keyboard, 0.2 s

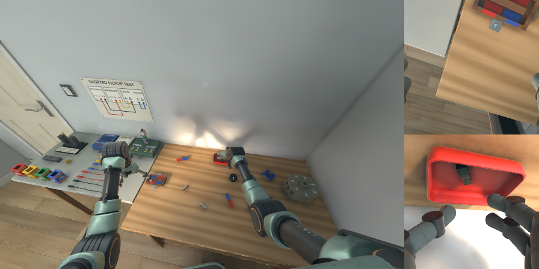R 142 730 588, -14 80 58, -98 -6 -17, 32, tips 0 -25 145, 12 24 147, -12 22 146. L -336 633 348, 0 100 0, 99 0 14, 126, tips 0 75 145, 12 -74 147, -12 -74 147. Base. Camera 790, 0 67 74, 100 0 0

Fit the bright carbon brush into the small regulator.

R> d24 r26 s10 k3 e2 z7
